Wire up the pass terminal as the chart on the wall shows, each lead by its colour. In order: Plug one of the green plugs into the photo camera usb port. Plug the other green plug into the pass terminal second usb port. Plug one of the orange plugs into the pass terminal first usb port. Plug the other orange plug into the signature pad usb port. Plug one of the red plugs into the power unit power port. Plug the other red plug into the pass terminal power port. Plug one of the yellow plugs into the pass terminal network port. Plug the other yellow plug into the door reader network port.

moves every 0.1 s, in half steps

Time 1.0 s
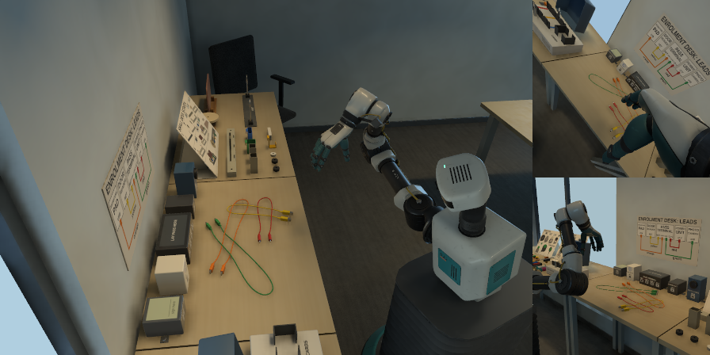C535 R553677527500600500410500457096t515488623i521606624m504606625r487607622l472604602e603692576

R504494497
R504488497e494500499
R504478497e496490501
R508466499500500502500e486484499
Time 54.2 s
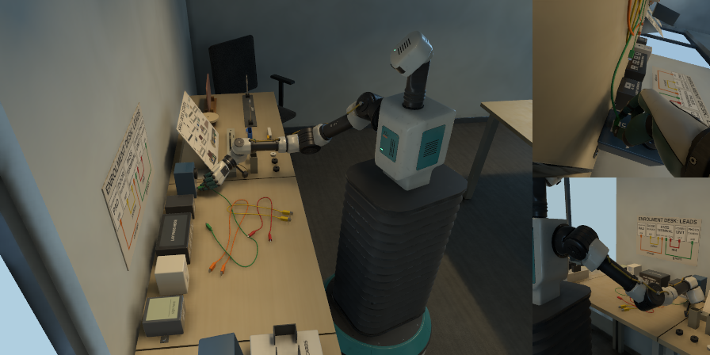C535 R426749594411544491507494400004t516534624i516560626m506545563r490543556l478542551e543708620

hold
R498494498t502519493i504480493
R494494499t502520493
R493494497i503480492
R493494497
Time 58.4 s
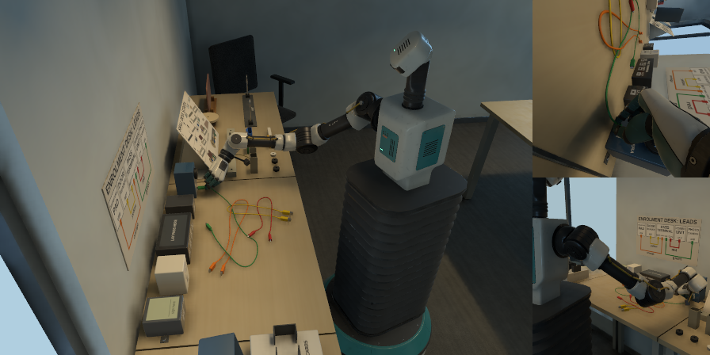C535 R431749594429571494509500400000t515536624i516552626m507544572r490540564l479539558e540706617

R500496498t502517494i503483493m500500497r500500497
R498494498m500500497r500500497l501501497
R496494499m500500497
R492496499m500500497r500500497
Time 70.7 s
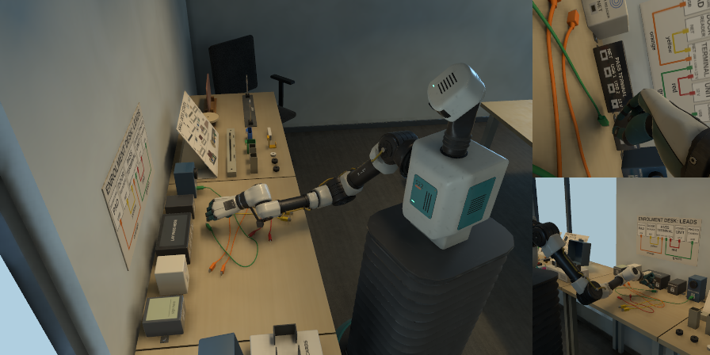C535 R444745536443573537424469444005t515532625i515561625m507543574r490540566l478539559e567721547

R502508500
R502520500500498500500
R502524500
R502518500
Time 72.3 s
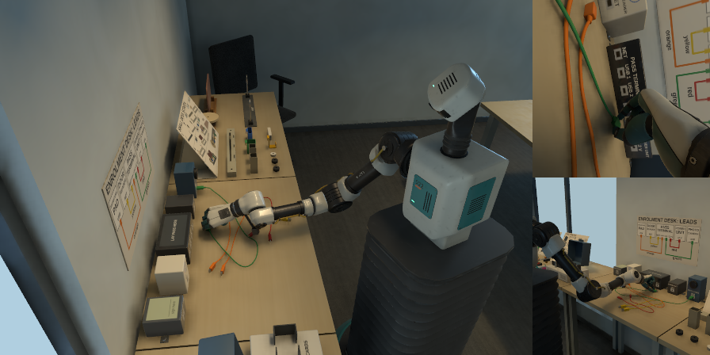C535 R439753533447574541422477441006t514532625i515562626m507543574r490540566l478539559e562723538

R494502491524500470500
R494502491524500470500t501500499
R497500492513500482500t502500499
R502498498505500493500
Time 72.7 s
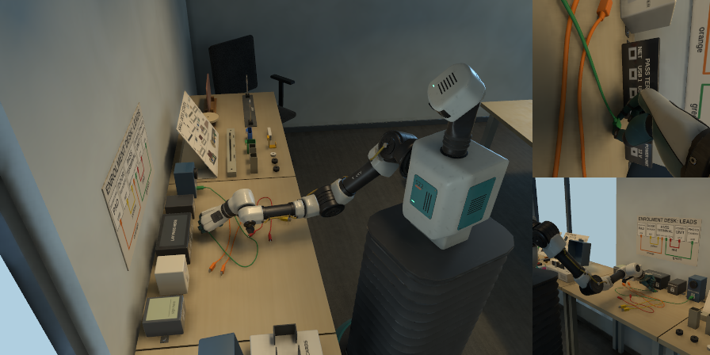C535 R438754532462577552420501439007t515531624i515561626m507543574r490540566l478539559e554720530

Ri500501500
Ri500497499
Rt500505499i501493498m500500499r500500499l501500499
Rt500509498i502488497m500500497r500500497l501501497
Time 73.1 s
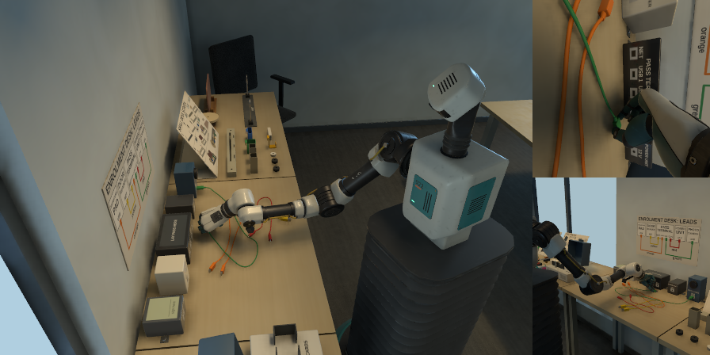C535 R438754532462576552421502439006t516531624i515561625m507543574r490540566l478539559e554720529

Rt501511497i502488496
Rm500500497r500500497
Rm500500497r500500497l500500498
Rm500500497l500500498
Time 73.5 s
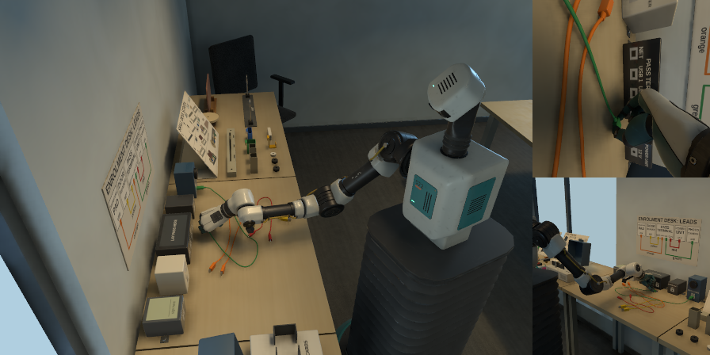C535 R438754532462576552421502439004t515532624i516560625m507544570r490540562l479540556e554720529

Rm500500497r500500497l500501498
Rm500500497r500500497l501501498
R502496500
R504482497500492500500m500500497r500501498l500501498
R507466493500482500500t501508498i502491498m500500497r500501498l500500498
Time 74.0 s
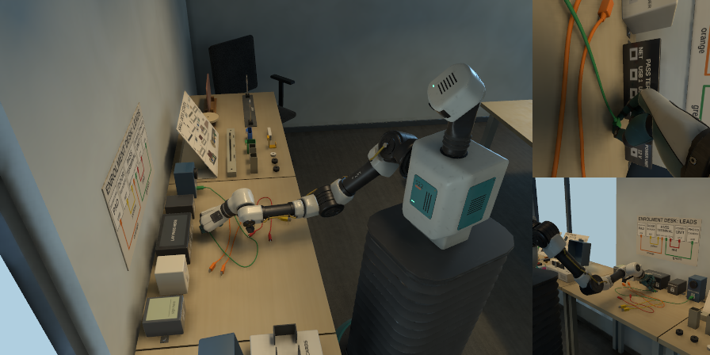C535 R439753531461577551422502438004t515532624i516560625m507544566r491540558l479541553e554720530

R509464491500472502500t501505499i501495499l500501498
R510472488500466502500t500504499m500501499r499502500l500500499
R510480488500462502500t500505499i500494498m500501501l500500501
R508482487500462502500t501507498i501493498m500501500l500500501
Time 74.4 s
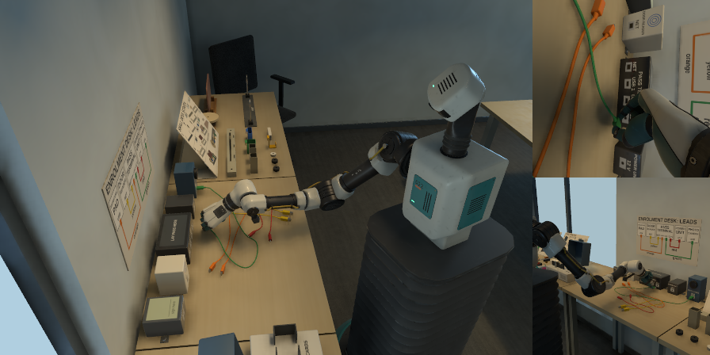C535 R440748529450576541438502421005t515532624i516560625m507544564r490542557l478541552e556718538

R506486487500462500500t501508498i501492498r500501499
R506488487500462500500t501510497i501491497l500501499
R506490489500464502500t501511497i501490496m500500499
R506492489498464502500r500500499
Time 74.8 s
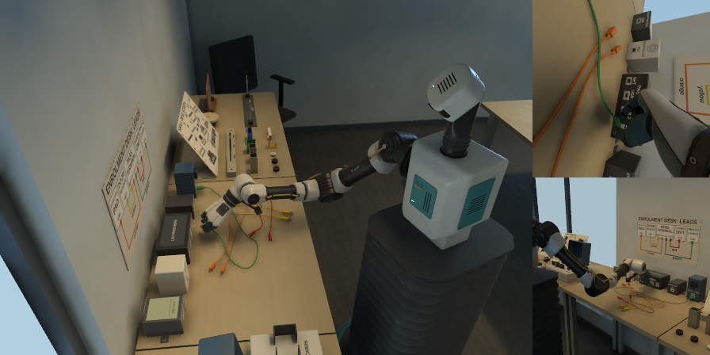C535 R440746526440575527462503407005t516532624i516559625m507545564r490543557l478542551e555715545

R504494487498462500500i502489497
R502496488500462500500
R500496488500462500500
R498498488500464500500
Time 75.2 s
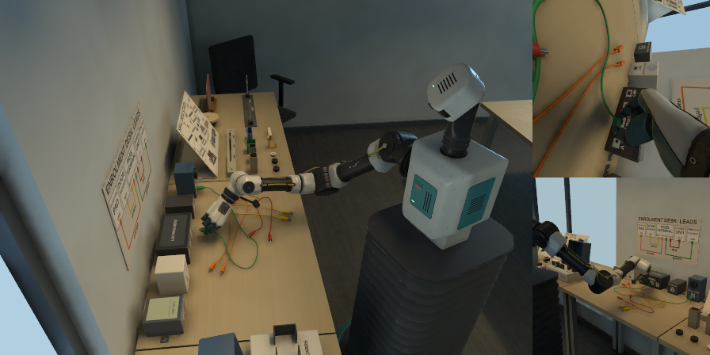C535 R440746523434575509489502401005t516532624i516559626m507545563r490543556l478542551e551710548

R494500487500464502500
R492504487500464502500t501508498i501493497
R488504490500474500500t501505499i500496499m499500501l501499501
R487504492500486500500m499500502r500500501
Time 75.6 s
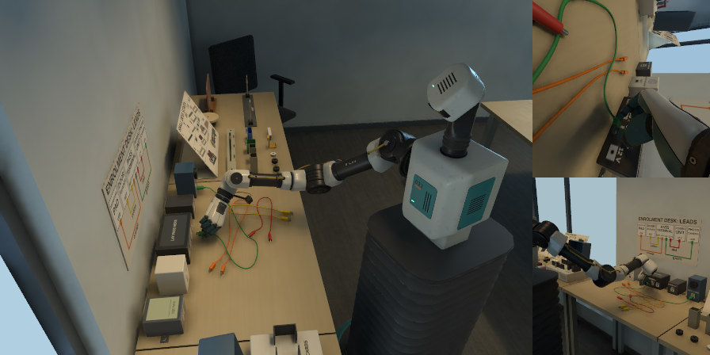C535 R437747520433574493513502401005t516532624i516560625m507545563r490543556l478542551e543705543

R493502495t501505499r500499502l501499502
R500498498t501504499i501494498m500500502r500499502
R504494499500500500500
Rm500499502r500500501
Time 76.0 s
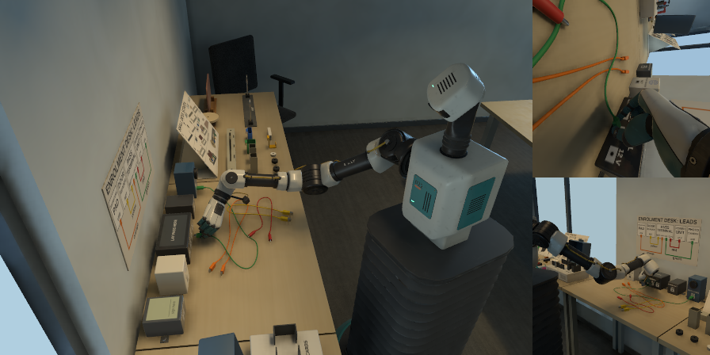C535 R436748519433574491515502401005t516532624i516560625m506545565r490542559l479541553e541704541

hold
hold
R500496498500498502500t500507498i501493498
R495496497500496502500t500508498m500501499r500500499
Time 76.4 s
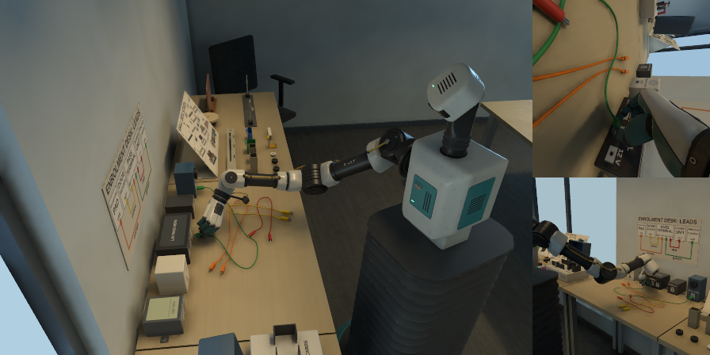C535 R436748519433574491516502401005t516532624i516560625m506544567r490542559l479541553e541703541

R493496497m500501498l500500499
R495494497r500501498
R497496496
R498494498
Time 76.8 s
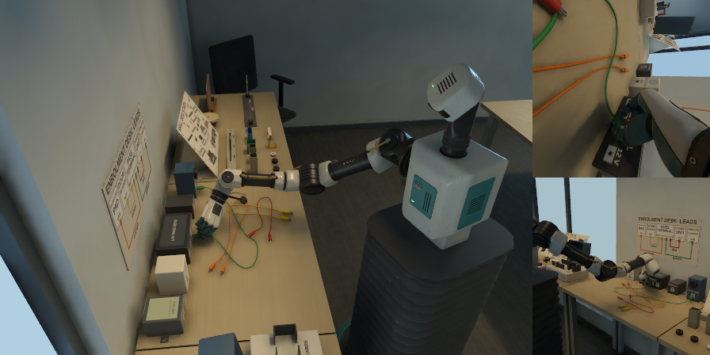C535 R434748518433574490517502401005t516532624i516560625m506545565r490543557l478541552e539701539

R498494498
R498494498
R496496499t500509497i501491497m500500499r499500499l500501499
R496496501t500511497i501489497m500500498
